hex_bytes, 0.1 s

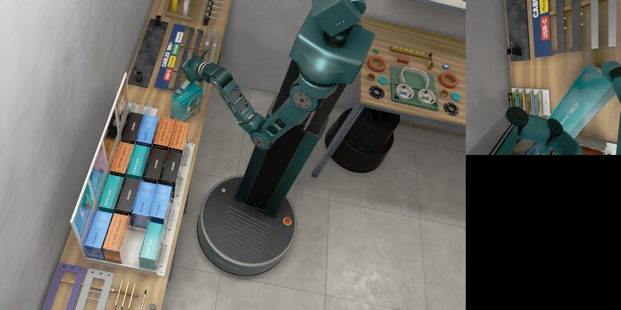R 18 1384 1174, -39 85 36, 58 53 -62, 111, tips 0 26 99, 71 41 152, -72 41 153. Base. Camera 1594, 13 85 51, 99 -15 0

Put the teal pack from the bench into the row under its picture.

7FD84C8767FD80A7E73FE800800800800800800800800800800800800
